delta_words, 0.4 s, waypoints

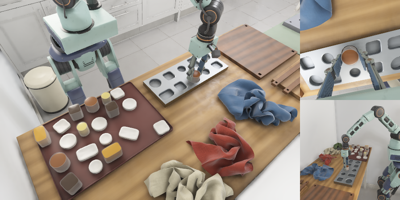R 213 612 640, 0 100 0, -79 0 -61, 51. Base. Camera 669, 2 78 62, 100 -2 0

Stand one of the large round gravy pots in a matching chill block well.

R down 1 open 10 B500500500
